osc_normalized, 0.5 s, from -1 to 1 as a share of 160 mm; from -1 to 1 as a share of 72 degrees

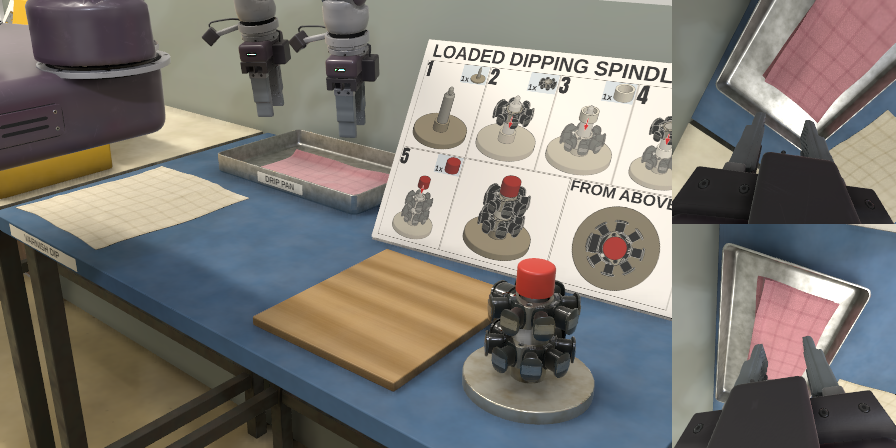R 581 -45 115, 11 5 -99, -88 -45 -12, 44. L 577 152 116, 13 1 -99, -88 -46 -12, 44. Base. Camera -351 -910 466, 66 64 -38, 69 -72 -2

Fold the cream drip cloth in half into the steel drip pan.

[-0.444, 0.194, 0.128, -0.051, 0.030, 0.565, -0.25, -0.443, 0.197, 0.125, -0.039, 0.049, 0.565, -0.25, 0.000, 0.000, 0.000]
